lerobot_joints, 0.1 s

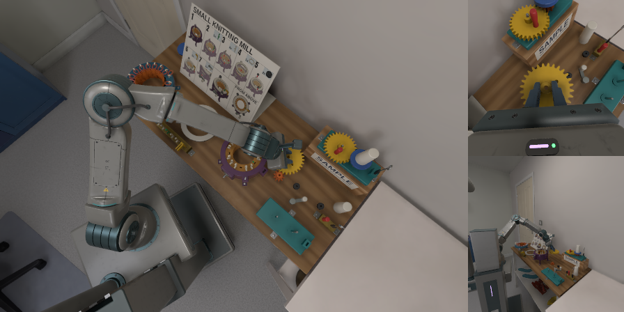R joints 42 48 -71 110 -109 -31 -30, -14 -580 157, -26 -50 -82, -88 48 -1, 22. Torso joints 483. Base. Camera -108 -324 937, 24 -12 -96, -51 -86 -2
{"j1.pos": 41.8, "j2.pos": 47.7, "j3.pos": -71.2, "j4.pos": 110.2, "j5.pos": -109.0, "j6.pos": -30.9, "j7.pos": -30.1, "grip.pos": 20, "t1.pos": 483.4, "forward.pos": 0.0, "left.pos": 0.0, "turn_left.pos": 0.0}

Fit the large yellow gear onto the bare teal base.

{"j1.pos": 39.7, "j2.pos": 51.0, "j3.pos": -76.6, "j4.pos": 112.0, "j5.pos": -112.3, "j6.pos": -32.9, "j7.pos": -19.7, "grip.pos": 0, "t1.pos": 483.4, "forward.pos": -0.2, "left.pos": 0.0, "turn_left.pos": 0.0}
